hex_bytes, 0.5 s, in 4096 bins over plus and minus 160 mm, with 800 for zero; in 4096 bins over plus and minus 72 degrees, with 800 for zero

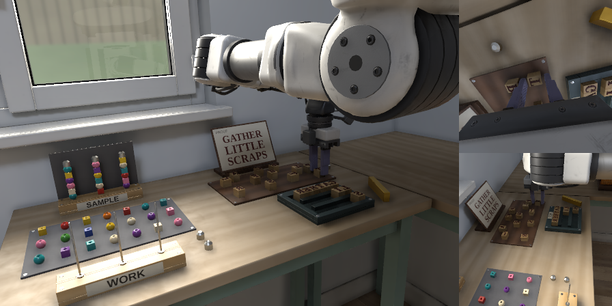R 233 313 885, 0 100 -1, 39 -1 -92, 36. Base. Camera 336, -2 27 96, 100 6 0

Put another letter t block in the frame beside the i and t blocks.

806801801800800800DFE800800800
